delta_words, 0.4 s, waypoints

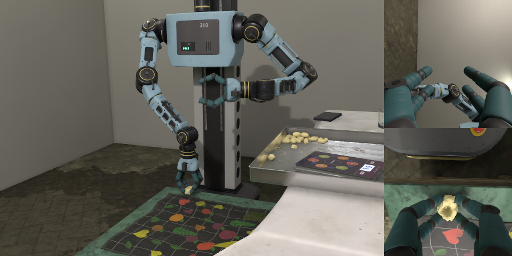R -27 596 1478, 0 100 0, 93 0 -38, 17, tips 19 -16 131, 19 17 131, -19 18 131, -19 -18 131. L 32 185 1369, -100 0 6, 0 -100 0, 51, tips 19 34 131, 19 -34 131, -19 -34 131, -19 34 131. Camera 619, -1 23 97, 100 3 0

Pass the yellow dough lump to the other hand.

R left 21 up 137 near 17 tipnear 9 ccw 1 tipright 23 close 2t500500499i500499499m500499499r500502499 Lt500500500i500500500m500501500r500499500
